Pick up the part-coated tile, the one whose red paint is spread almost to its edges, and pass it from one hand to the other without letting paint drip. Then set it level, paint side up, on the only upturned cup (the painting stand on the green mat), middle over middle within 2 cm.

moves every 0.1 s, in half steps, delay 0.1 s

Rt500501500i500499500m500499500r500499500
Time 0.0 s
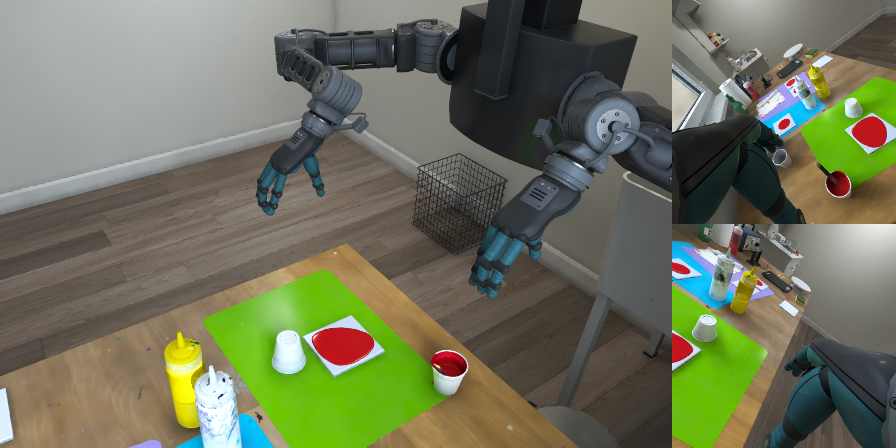C534 R479647491500600500418500443096t515488623i521606624m504606625r487607622e473608593 L559624412500600501582500557096t515512623i521394624m504394625r487393622e663612420

R503502494t500512501i500488501m500488500r500488500 L501502499500502500500
R507502487500498500500t500512501i500486501 L500502497500506500500
R515506470499496499500t500512501i500488500m500488500r500489500 L501504493500514500500
R523510453497496497500i500495500m500495500 L503506489500522500500
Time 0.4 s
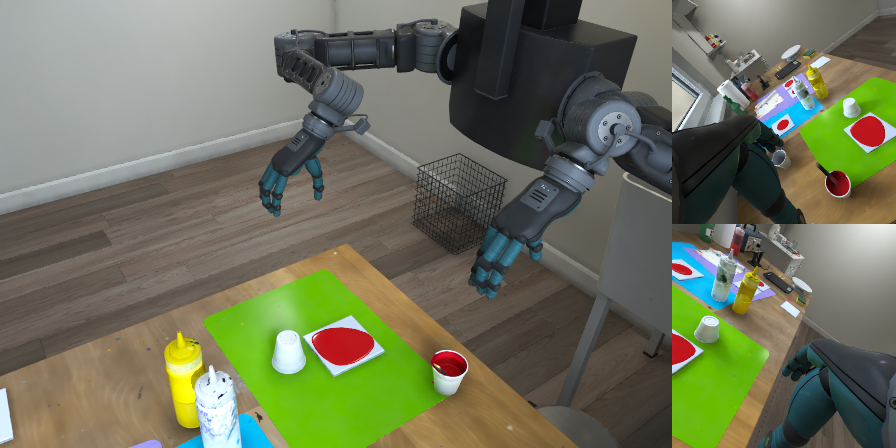C534 R480647489500600500418500442080t515499624i521593625m504595625r487595622e473609592 L559625412500600500584500554096t515512623i521394624m504394625r487393622e663614420

R533514437496494499500t500501500i500499500m500500499r500496500 L503512486500528500500
R538514426496492499500t500506500i500496500m500499500 L502512483500532500500
R541516420494490497500t500500499i500499500m500499500 L502512483500536500500
R541516420494490497500t500506500i500496500m500497500r500499500 L502512483500536500500
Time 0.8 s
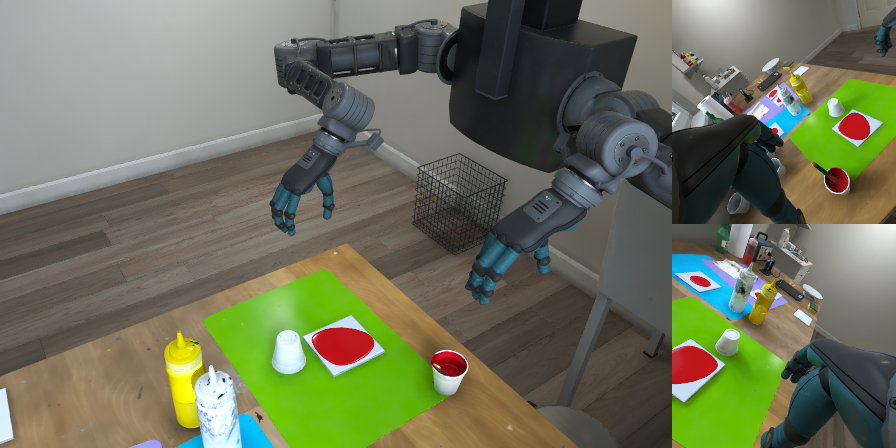C534 R487650475502600497421500438070t515505625i521588625m504592625r488591622e475610580 L560627409500600501594500535096t515512623i521394624m504394625r487393622e662622421

R541518420496492496500t500499500i500502500m500498500 L502514483500536500500
R541520420496492496500 L502514483500536500500
R539520421496492499500 L502514483500536500500
R539520421496492499500 L502512483500536500500
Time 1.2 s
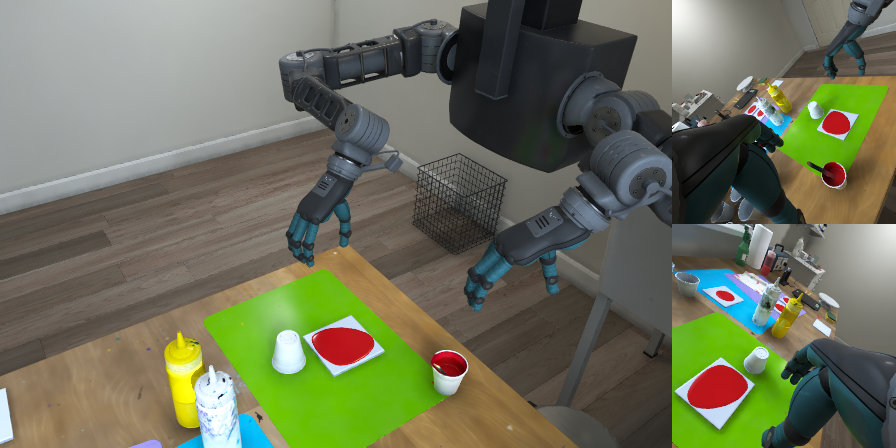C534 R496654458505600495426500433069t515505624i521589625m504590625r488590622e479612565 L560630405500600501600500508096t515512623i521394624m504394625r487393622e660626422

R539524421494492497500t500499500 L504512482499536501500
R539526421494490497500 L504512482499536501500
R539528424496490496500 L502514483500536500500
R539532424496492496500e545520441 L502514483499536499500
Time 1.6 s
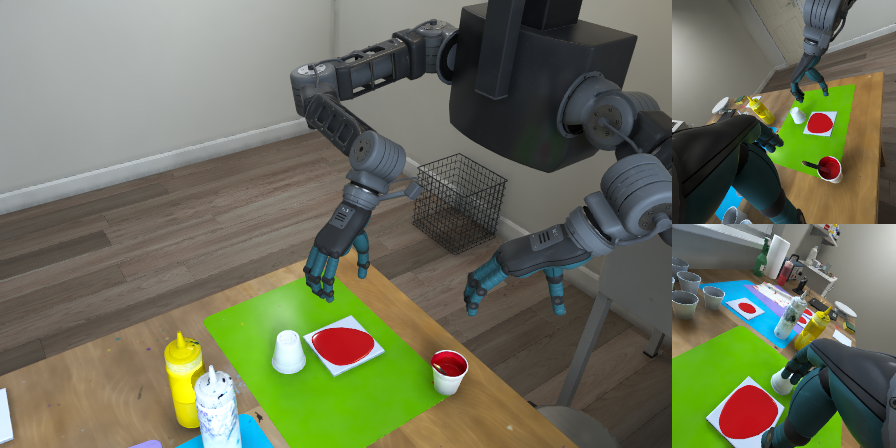C534 R505659441508599492430500428070t515505624i521589625m504590625r488590622e486614551 L561633402499600500598501482096t515512623i521394624m504394625r487393622e659626421

R537538427494492497500e548520441 L504512482499536499500
R535544428494492497500e550514445 L504512482500536500500
R528552441496494499500 L502512483500534500500
R522560457499496499500 L501512484500532500500
